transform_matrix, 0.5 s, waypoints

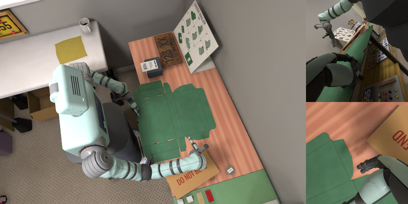R 507 -212 990, -3 92 -39, 33 -36 -87, 81, tips 13 -10 103, 18 89 104, 3 90 105. L 236 118 848, 17 -33 -93, -41 83 -38, 0, tips 28 -65 79, 24 -93 102, 4 -34 54. Base. Camera 278 -418 2202, 6 39 -92, 96 -27 -5
right matrix: 0.944 0.330 -0.028 0.507 0.153 -0.359 0.921 -0.212 0.293 -0.873 -0.389 0.990; gripper: 0.081; thumb: 0.013 -0.010 0.103; index: 0.018 0.089 0.104; middle: 0.003 0.090 0.105
left matrix: -0.895 -0.413 0.169 0.236 -0.447 0.830 -0.335 0.118 -0.002 -0.375 -0.927 0.848; gripper: 0.000; thumb: 0.028 -0.065 0.079; index: 0.024 -0.093 0.102; middle: 0.004 -0.034 0.054
base: 0.000 0.000 0.000

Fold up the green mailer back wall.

right matrix: 0.987 -0.017 0.157 0.531 -0.158 -0.145 0.977 -0.223 0.006 -0.989 -0.146 0.959; thumb: 0.014 -0.011 0.103
left matrix: -0.895 -0.415 0.167 0.236 -0.447 0.830 -0.333 0.118 0.000 -0.373 -0.928 0.836; thumb: 0.027 -0.066 0.080; index: 0.024 -0.092 0.102
